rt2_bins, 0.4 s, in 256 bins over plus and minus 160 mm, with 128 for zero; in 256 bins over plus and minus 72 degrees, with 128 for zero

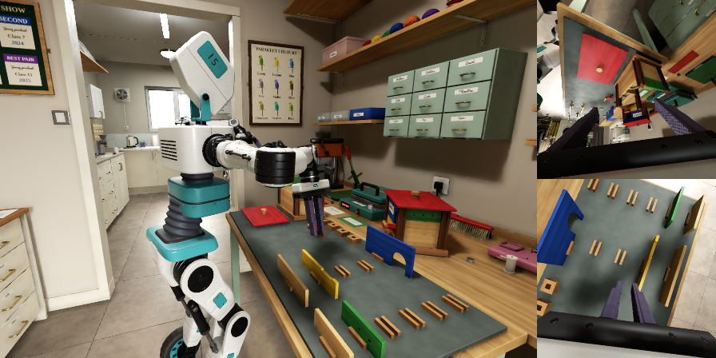R 241 -468 911, -3 -24 -97, -99 16 -1, 22. L 478 137 1095, 17 -71 -68, 97 23 0, 128. Base. Camera -370 -931 1240, 64 74 -20, 76 -65 0

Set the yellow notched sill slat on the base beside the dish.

0 80 84 100 124 129 109 212 128 128 128 128 128 128 0 128 128 128
